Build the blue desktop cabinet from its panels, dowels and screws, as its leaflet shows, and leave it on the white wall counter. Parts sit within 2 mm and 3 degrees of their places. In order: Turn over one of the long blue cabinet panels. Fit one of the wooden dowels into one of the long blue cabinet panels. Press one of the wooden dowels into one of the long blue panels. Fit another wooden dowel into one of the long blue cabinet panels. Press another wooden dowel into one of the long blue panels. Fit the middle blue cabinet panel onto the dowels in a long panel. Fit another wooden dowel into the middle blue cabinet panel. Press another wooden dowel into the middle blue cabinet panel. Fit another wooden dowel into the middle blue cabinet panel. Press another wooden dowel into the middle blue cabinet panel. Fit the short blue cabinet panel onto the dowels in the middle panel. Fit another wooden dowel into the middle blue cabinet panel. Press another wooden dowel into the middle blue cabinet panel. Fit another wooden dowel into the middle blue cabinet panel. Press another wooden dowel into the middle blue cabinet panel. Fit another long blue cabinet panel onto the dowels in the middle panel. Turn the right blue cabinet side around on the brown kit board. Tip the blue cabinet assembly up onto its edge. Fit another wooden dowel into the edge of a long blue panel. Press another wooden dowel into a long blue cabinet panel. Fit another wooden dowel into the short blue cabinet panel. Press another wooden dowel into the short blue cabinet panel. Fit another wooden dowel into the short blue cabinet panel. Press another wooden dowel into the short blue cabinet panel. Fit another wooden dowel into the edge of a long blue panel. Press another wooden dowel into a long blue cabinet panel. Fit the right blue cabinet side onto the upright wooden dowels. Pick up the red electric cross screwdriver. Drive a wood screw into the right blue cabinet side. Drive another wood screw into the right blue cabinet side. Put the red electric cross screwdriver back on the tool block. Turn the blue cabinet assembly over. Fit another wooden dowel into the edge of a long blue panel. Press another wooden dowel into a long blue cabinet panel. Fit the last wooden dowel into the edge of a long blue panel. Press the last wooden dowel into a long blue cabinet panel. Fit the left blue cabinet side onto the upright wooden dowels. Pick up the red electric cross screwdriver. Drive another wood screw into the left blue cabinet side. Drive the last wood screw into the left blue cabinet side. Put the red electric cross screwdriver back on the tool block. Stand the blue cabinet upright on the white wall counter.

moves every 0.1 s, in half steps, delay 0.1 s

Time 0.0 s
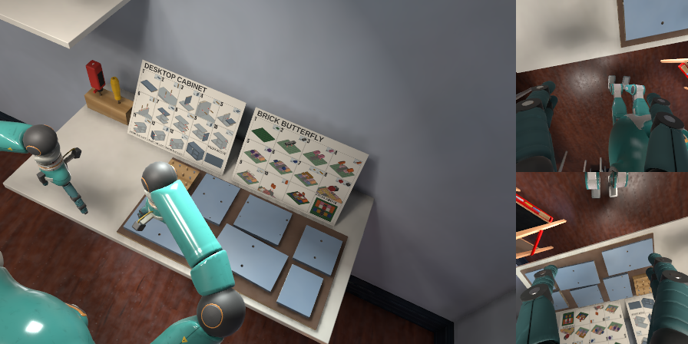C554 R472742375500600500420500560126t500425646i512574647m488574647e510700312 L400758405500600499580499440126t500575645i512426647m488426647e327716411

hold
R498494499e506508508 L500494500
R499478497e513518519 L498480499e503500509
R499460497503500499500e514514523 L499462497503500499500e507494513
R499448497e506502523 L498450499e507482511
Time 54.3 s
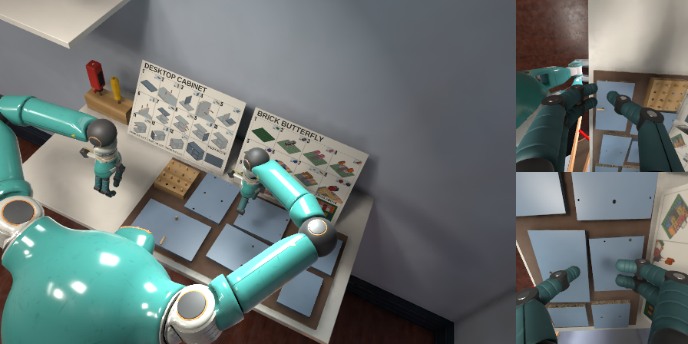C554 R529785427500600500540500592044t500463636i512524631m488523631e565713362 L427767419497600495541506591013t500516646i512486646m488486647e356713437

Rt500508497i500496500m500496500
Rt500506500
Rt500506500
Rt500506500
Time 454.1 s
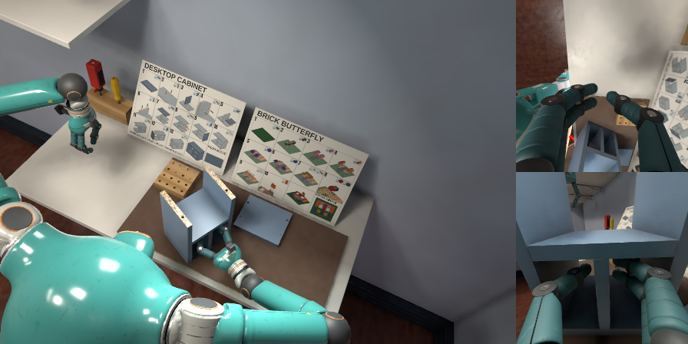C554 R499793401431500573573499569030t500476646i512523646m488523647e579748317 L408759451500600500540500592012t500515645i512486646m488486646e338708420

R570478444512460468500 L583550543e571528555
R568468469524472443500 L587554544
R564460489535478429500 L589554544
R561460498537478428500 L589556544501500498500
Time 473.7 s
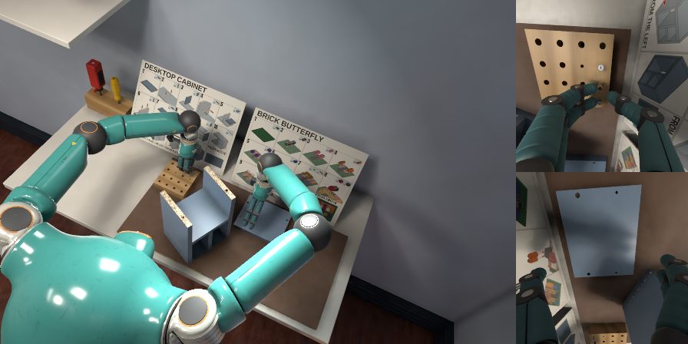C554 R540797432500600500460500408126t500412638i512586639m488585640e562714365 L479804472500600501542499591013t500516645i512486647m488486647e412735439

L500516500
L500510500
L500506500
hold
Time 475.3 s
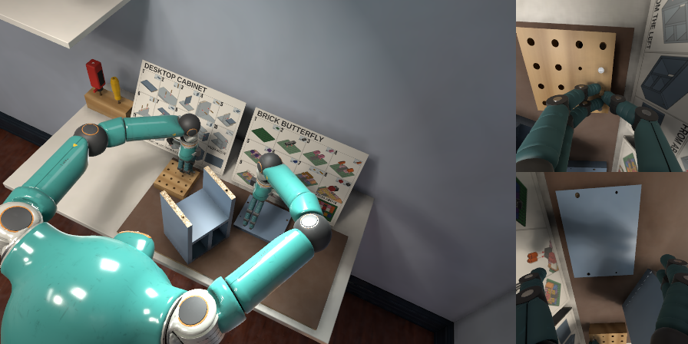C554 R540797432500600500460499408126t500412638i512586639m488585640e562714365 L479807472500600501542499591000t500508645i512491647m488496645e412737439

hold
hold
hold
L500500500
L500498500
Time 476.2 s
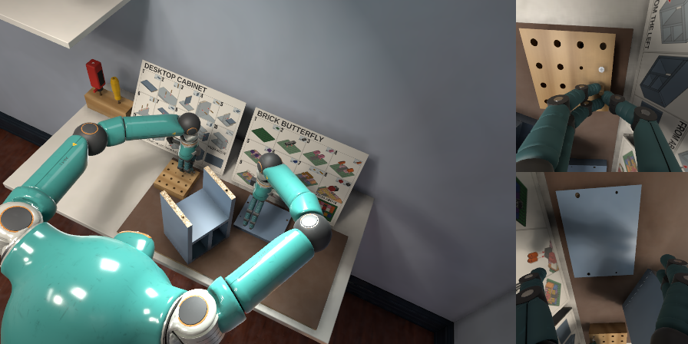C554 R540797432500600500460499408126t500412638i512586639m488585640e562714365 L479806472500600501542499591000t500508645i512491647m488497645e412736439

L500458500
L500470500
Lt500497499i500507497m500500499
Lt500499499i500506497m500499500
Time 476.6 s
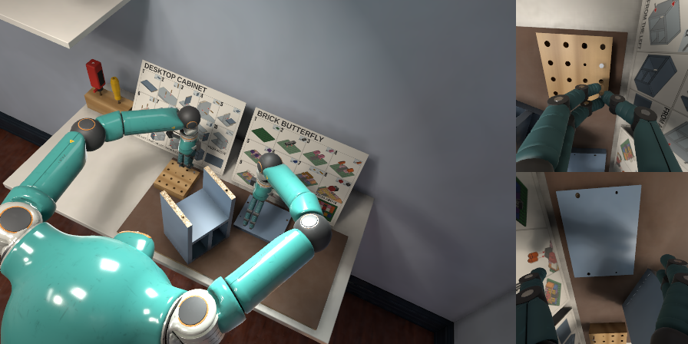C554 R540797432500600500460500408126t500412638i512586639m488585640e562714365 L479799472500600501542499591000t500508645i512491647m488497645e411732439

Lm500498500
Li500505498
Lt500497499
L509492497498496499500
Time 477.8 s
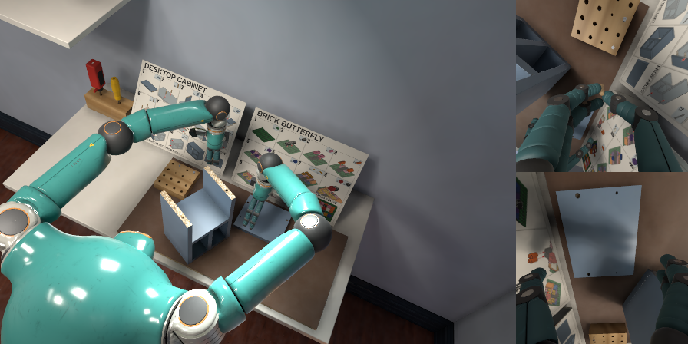C554 R540797432500600500460499408126t500412638i512586639m488585640e562714365 L502775461501600499505501600000t500509645i512491647m488495645e433721430

L524426424498460499500
L522426421498460499500
L523426419497460501500
L521426419496458501500
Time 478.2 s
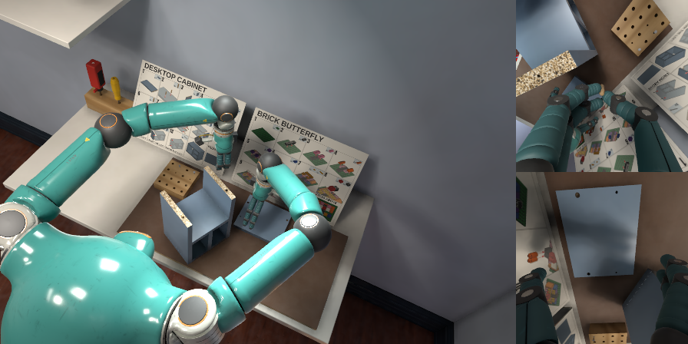C554 R540797432500600500460499408126t500412638i512586639m488585640e562714365 L508757442502600498471503596000t500509645i512491647m488495645e434710428

L521426419496458499500
L519430424498462499500
L519436431497466501500
L516454442497470501500
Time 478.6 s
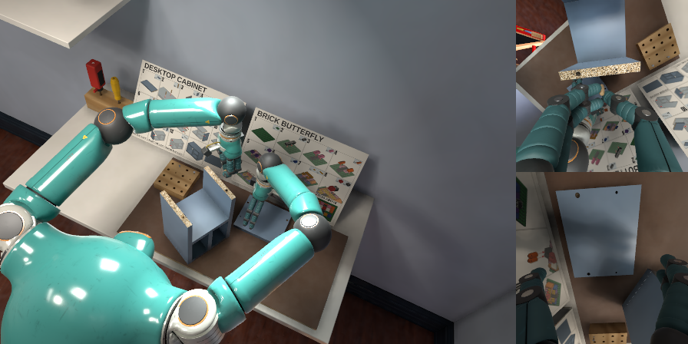C554 R540797432500600500460499408126t500412638i512586639m488585640e562714365 L511744427503600497448504585000t500509645i512491647m488495645e436703425

L512476455498476499500
L508496473498486499500
L503508490
L501512498
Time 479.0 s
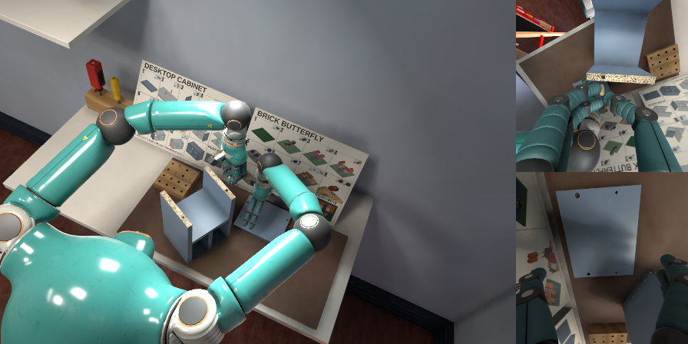C554 R540797432500600500460499408126t500412638i512586639m488585640e562714365 L514739419503600496436505576000t500509645i512491647m488495645e439699421

L499510502
hold
hold
L500500500
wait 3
L498508499501498503500
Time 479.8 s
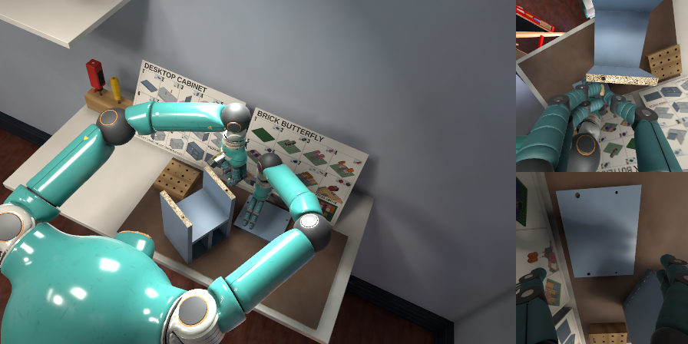C554 R540797432500600500460500408126t500412638i512586639m488585640e562714365 L514741419503600496436506577000t500509645i512491647m488495645e439700422

L499518497505498506500
L497526495506500506500
L497530495508502507500
L499522497505500506500
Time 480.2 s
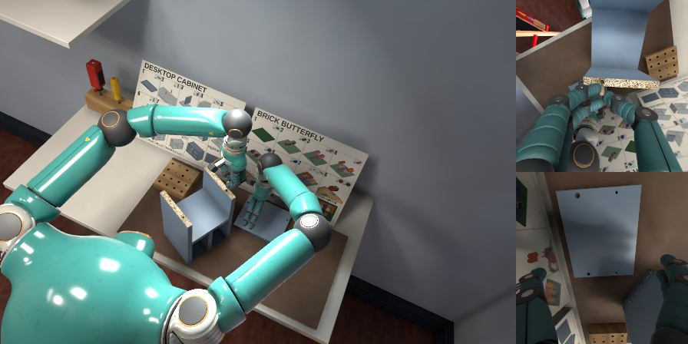C554 R540797432500600500460499408126t500412638i512586639m488585640e562714365 L513745418500600499435500576000t500509645i512491647m488495645e439701422

L500510500
L500506500
L500506500
L500506500
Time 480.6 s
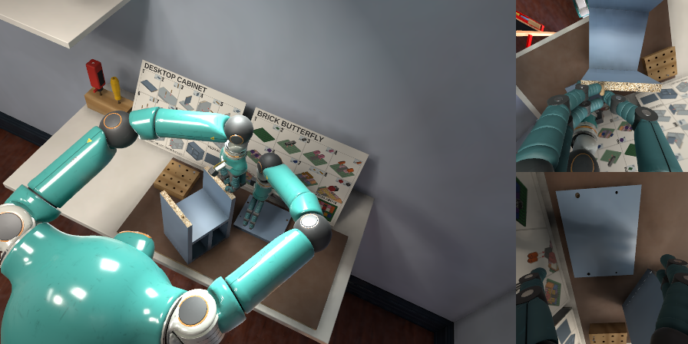C554 R540797432500600500460499408126t500412638i512586639m488585640e562714365 L513748418498600500435498576000t500509645i512491647m488495645e440702421

L500506500
hold
L499504502
hold
Lt500497499i500506498m500501500
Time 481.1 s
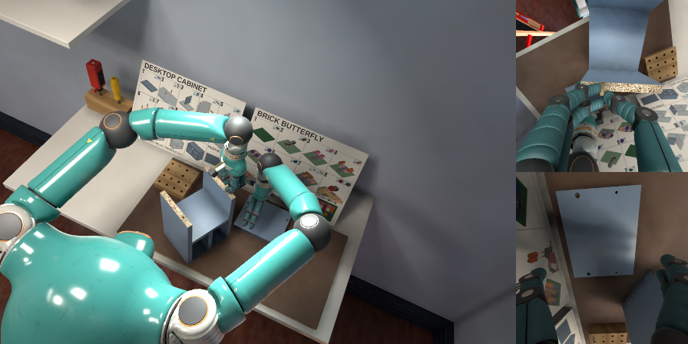C554 R540797432500600500460500408126t500412638i512586639m488585640e562714365 L513749418498600500435498576000t500509645i512491647m488495645e440702422

Lt500496499m500502500
Lt500496498i500507497
Lt500497499i500506498
Lt500499500i500502500m500499500
Lt500501500i500499500m500498500
Lt500503500i500498500m500496500
Lt500504500i500497500m500495500
Lt500505500i500496500m500495500
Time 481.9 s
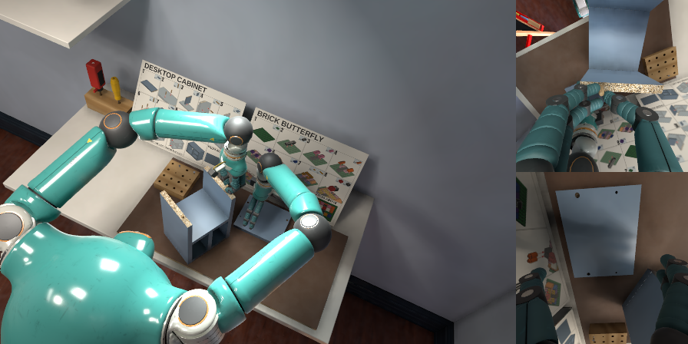C554 R540797432500600500460499408126t500412638i512586639m488585640e562714365 L513749418498600500435498576003t500511645i512489647m488493645e440702422

Lt500504500i500495499m500494501
Lt500503500i500497499m500494501
Li500499500
hold
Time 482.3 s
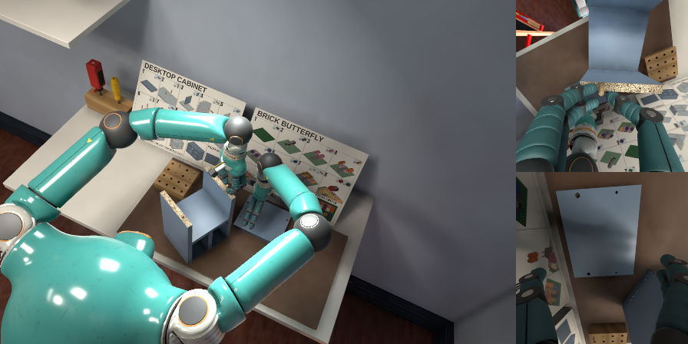C554 R540797432500600500460500408126t500412638i512586639m488585640e562714365 L513749418498600500435498576012t500515646i512485647m488487646e440702422

Li500501500
L500496500
L500490500
L501480498
L501474498
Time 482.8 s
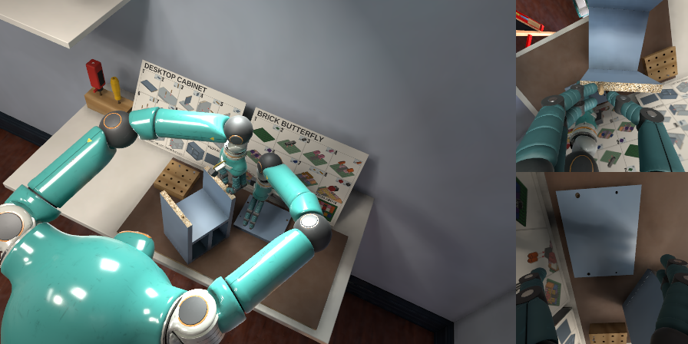C554 R540797432500600500460500408126t500412638i512586639m488585640e562714365 L513747418498600500435498576013t500515646i512485647m488486646e440701421

L500478500
L500490500
L500498500
hold
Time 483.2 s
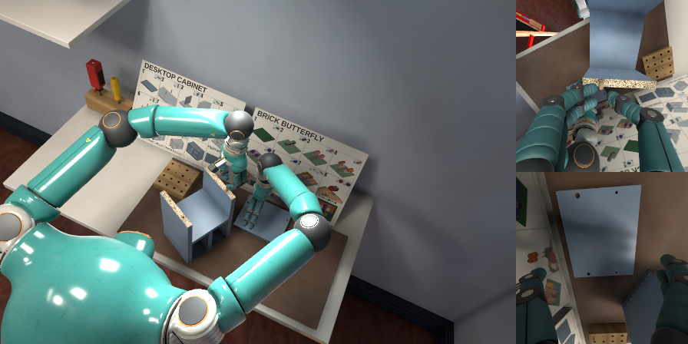C554 R540797432500600500460500408126t500412638i512586639m488585640e562714365 L513744418498600501435498576013t500515646i512485647m488486646e440700420

hold
L503498490497500495500
L505498483494500492500
L505498483494500492500
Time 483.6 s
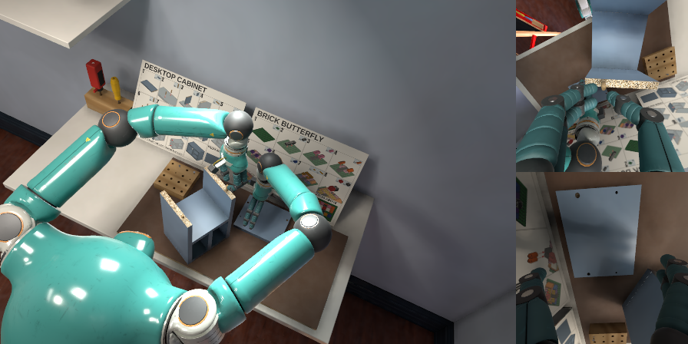C554 R540797432500600500460499408126t500412638i512586639m488585640e562714365 L513743417500600499435501576013t500515646i512485647m488486646e440700421

L504500489495500494500
L502502494497500497500
L501504498
L500506500
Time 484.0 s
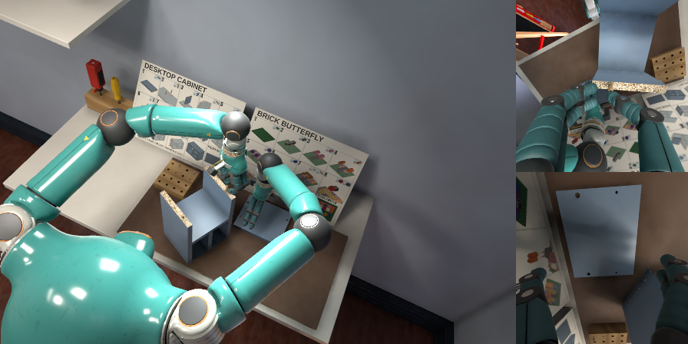C554 R540797432500600500460499408126t500412638i512586639m488585640e562714365 L514744414504600496435506576013t500515646i512485647m488486646e439700422

L500506500
L500510500
L500514500
L499516502
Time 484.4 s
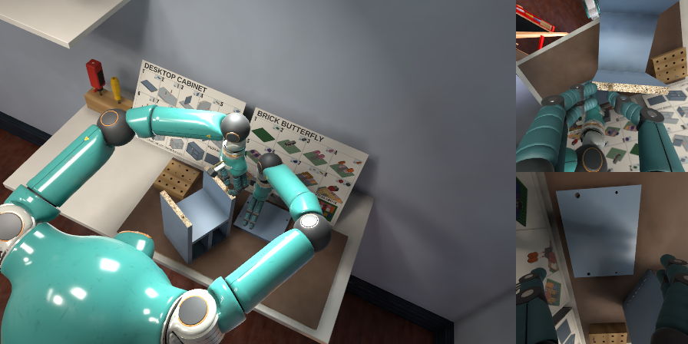C554 R540797432500600500460500408126t500412638i512586639m488585640e562714365 L514745414504600496435505576013t500515645i512485647m488486646e438701422

L500520500
L500522500
L500524500t500502501
L501528498t500503502
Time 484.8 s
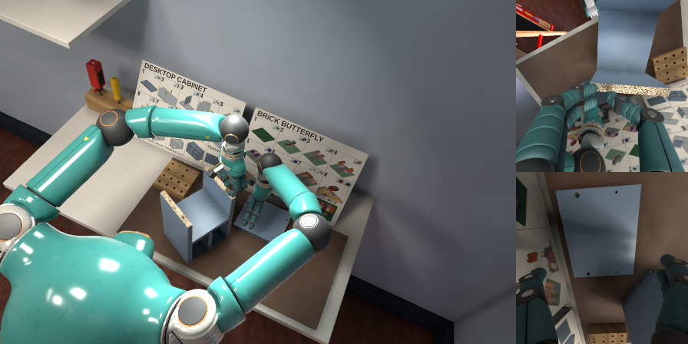C554 R540797432500600500460499408126t500412638i512586639m488585640e562714365 L514747415504600497435505576011t500513644i512485647m488486646e438702423

L503532499
L503534499t500505503
L503538497t500507504
L503540497
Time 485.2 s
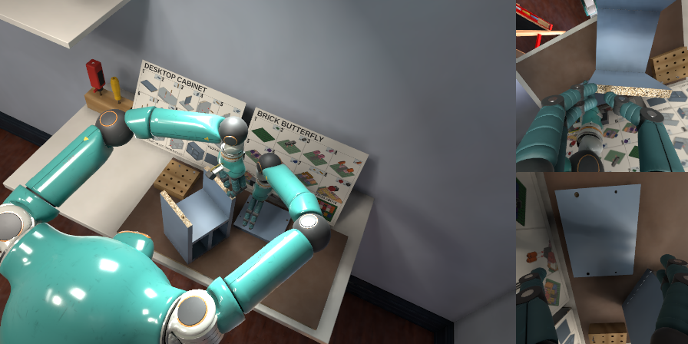C554 R540797432500600500460499408126t500412638i512586639m488585640e562714365 L513749415504600497435505576009t500511643i512485647m488486646e438703424

L503542497t500509505
L503540497t500510506
Lt500512506
Lt500513507
Lt500515507
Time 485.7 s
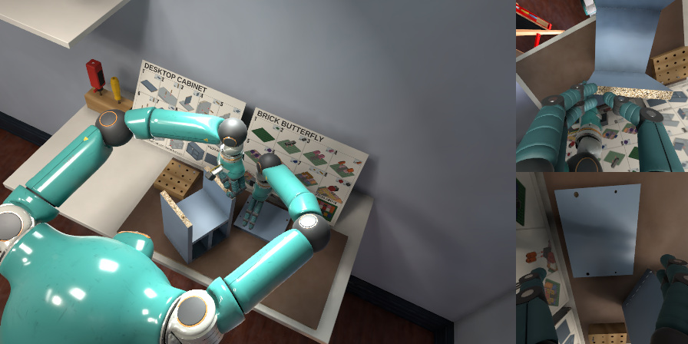C554 R540797432500600499460499408126t500412638i512586639m488585640e562714365 L513750415504600497435505576008t500510642i512485647m488486646e437704424

Lt500516508
L506538495t500517508
L505542497t500517508
L503546497t500518507
L503548499
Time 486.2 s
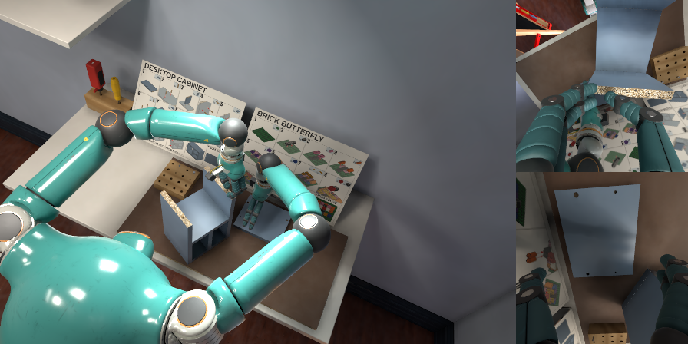C554 R540797432500600500460499408126t500412638i512586639m488585640e562714365 L513750415504600498435505576010t500512644i512485647m488486646e438703424

R503502503 L503538499t500523506i500496500m500496500
R503516503 L499496502496502501500t500534504i500488500m500488500
R503532503 L492448506497510503500t500545501i500480500m500480500
R501532503503498499500 L476408509497534503500t500534497i500475500m500475500
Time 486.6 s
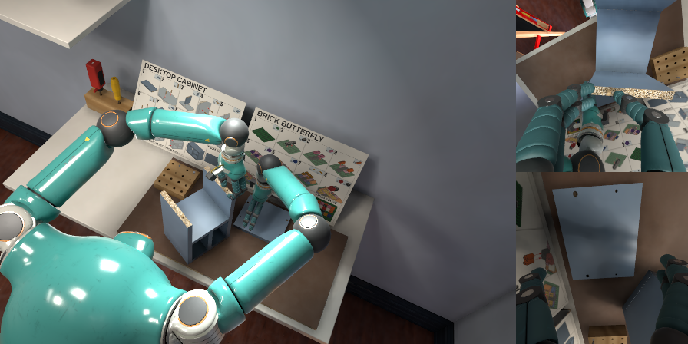C554 R541801432499600499460499409126t500412638i512586639m488585640e562716366 L513746416502600496438504578049t500541648i512476647m488476646e438702423

R498526499 L462400507498562508500t500516497i500473500m500472500e489430474
R497524497 L456416507496576511500t500510499i500472500m500472500e487420467
R500516500 L455422509498580512500t500515500i500473500m500472500e487418462
R500510500 L455426511498582512500t500520499i500472498m500476499e487430462
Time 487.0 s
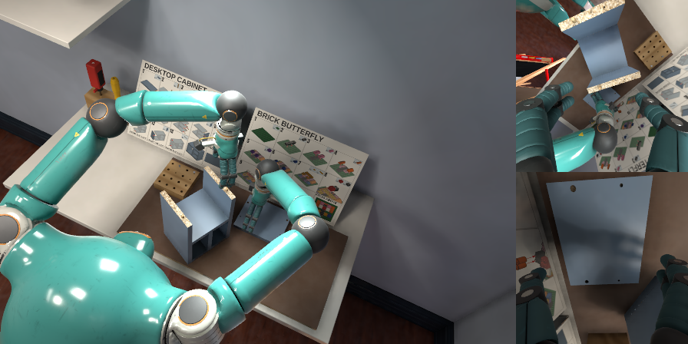C554 R540805432500600501460501408126t500412638i512586639m488585640e562718366 L505728417495600496477503597096t500560646i512447648m488447647e436689419

R500504500 L454426513498582512500t500523493i500473492m500473492e487436460
L453442510501582511500t500519491i500479490m500478490e476436463
L453462510506582508500m500485492e462440476
L453480510511582505500e444454493
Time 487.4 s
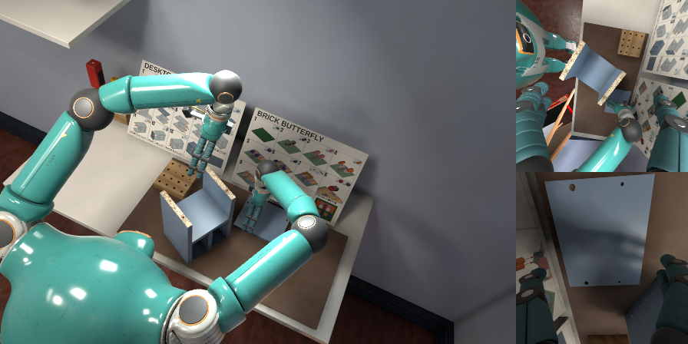C554 R540806432500600501460501408126t500412638i512586639m488585640e561718366 L494713420486599503536502593126t500585639i512417640m488417640e431674411

L452494512514582502500e433470513
L452502512515580500500
L450504512515580500500
L450498512515580500500
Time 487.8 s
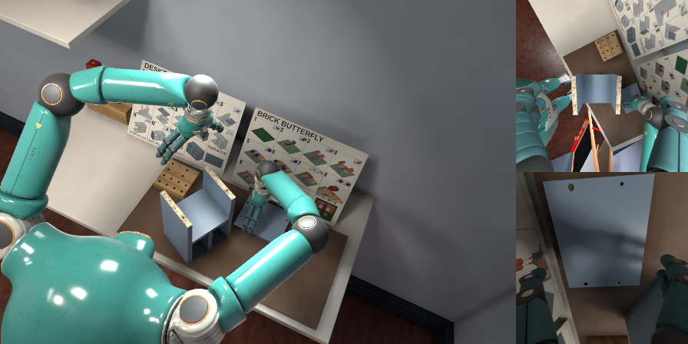C554 R540806432500600500460500408126t500412638i512586639m488585640e562719366 L484712423491597521583496555126t500589637i512413638m488412638e417667412

L450502512514580502500
L450504512514580502500
L450502514514580502500e409516524
L449502516514580502500e405524523
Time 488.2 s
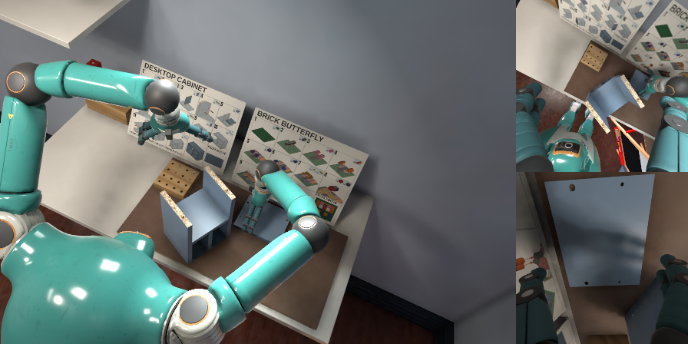C554 R540805433500600501460501408126t500412638i512586639m488585640e562718366 L472712426510594533599494489126t500589637i512412638m488412638e393669420

L448502513514580502500e406530519
L448502513514580502500e407544522
R500504500 L449502516512580502500
L448504518511580499500
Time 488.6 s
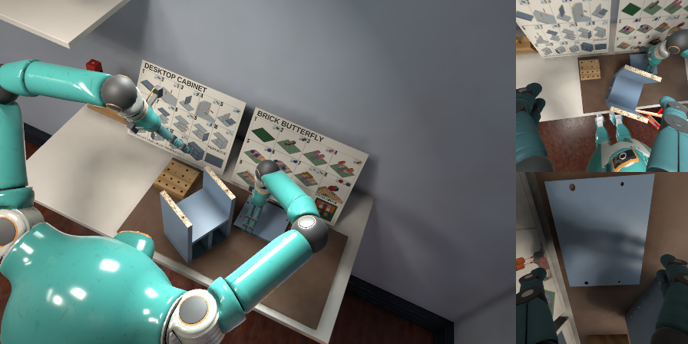C554 R540805433500600501460501408126t500412638i512586639m488585640e561718366 L463712428527591532579498439126t500589637i512412638m488412638e378675423

L448502518508580494500
L449502516504582493500
L449502516503582490500
L451502516501582490500e435546486
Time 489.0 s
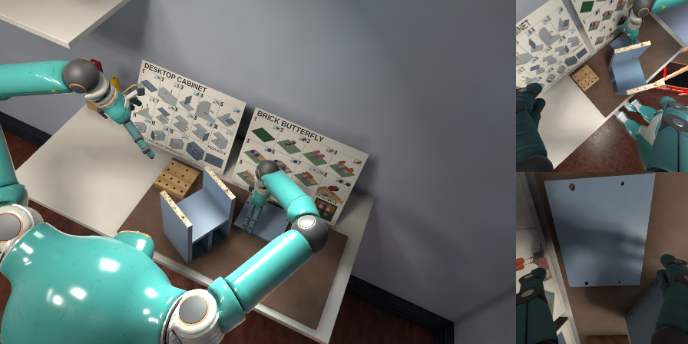C554 R540806433500600501460501408126t500412638i512586639m488585640e561718366 L452712431547587514530499405126t500589637i512412638m488412638e357687424

L453502517499580489500e455538488
L460502515500570492500
L467502511500556492500
L477502507500540494500
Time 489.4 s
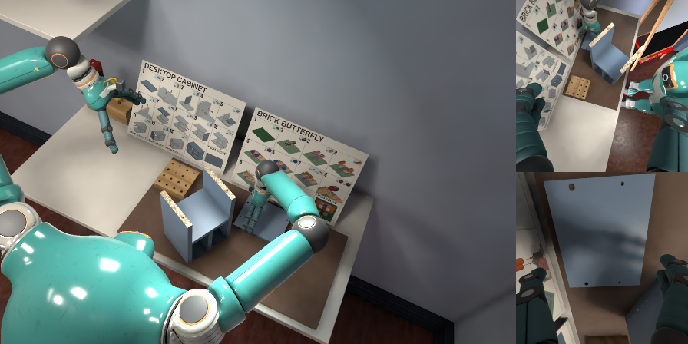C554 R540806433500600501460501408126t500412638i512586639m488585640e562719366 L442712434554583484472499404126t500589637i512412638m488412638e347697422

L486502506501526498500
L495500503500514500500
L500502500500504500500
L500502500
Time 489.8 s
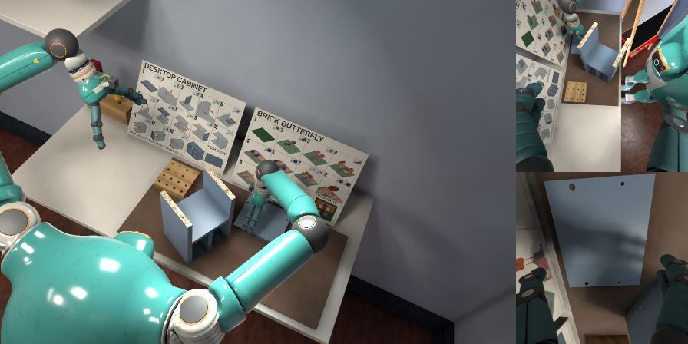C554 R540806433500600501460501408126t500412638i512586639m488585640e562719366 L440712435553582477461500408126t500589637i512412638m488412638e347699423

hold
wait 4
L500502500
hold
hold
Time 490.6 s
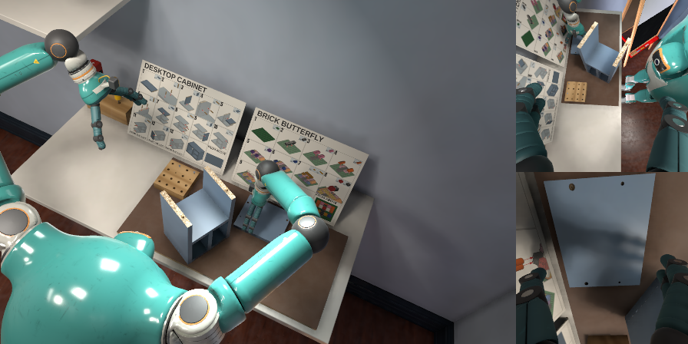C554 R540806433500600501460500408126t500412638i512586639m488585640e562719366 L440712435553582478461500408126t500589637i512412638m488412638e347699423

hold
R498514499
R497528497
R497538497497502501500
R501536498
